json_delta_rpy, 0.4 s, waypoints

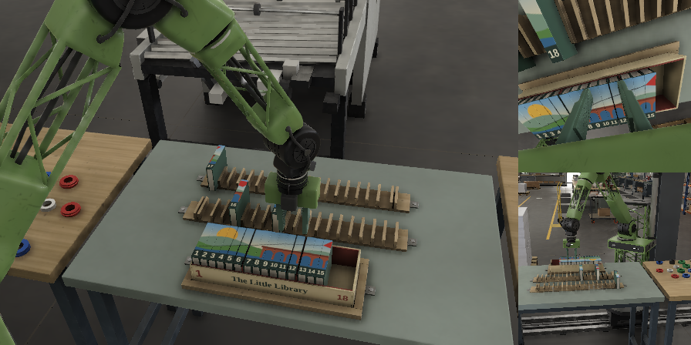R 774 -104 102, 0 0 -100, 58 -81 0, 42. Base. Camera 199 -758 933, 48 64 -61, 77 -63 -6

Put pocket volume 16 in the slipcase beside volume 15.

{"arm": {"position": {"x": -4.0, "y": 163.2, "z": -2.6}, "rotation": {"roll": 0.2, "pitch": 0.0, "yaw": 0.0}}, "base": {"forward": 0.1, "left": -0.1, "turn_left": 0.0}}
